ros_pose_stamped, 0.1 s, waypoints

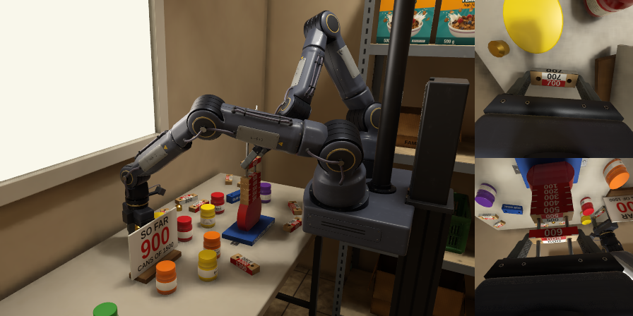R 359 82 251, 62 0 -79, 0 100 -1, 89. L 612 345 18, 0 0 -100, -95 32 0, 89. Base. Camera -141 1149 626, 44 -85 -30, -89 -46 1
right_pose: {position: {x: 0.3593, y: 0.0824, z: 0.2507}, orientation: {x: -0.001, y: 0.945, z: -0.003, w: 0.327}}
right_gripper: {position: 0.0891}
left_pose: {position: {x: 0.6117, y: 0.3451, z: 0.0182}, orientation: {x: -0.583, y: 0.813, z: 0.002, w: 0.001}}
left_gripper: {position: 0.0891}
base: {forward: 0.0000, left: 0.0000, turn_left: 0.000}

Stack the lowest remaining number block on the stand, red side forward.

right_pose: {position: {x: 0.3595, y: 0.0823, z: 0.2178}, orientation: {x: -0.001, y: 0.945, z: -0.003, w: 0.326}}
right_gripper: {position: 0.0841}
left_pose: {position: {x: 0.6117, y: 0.3449, z: 0.0181}, orientation: {x: -0.586, y: 0.810, z: 0.000, w: -0.002}}
left_gripper: {position: 0.0841}
base: {forward: -0.0002, left: 0.0005, turn_left: 0.000}
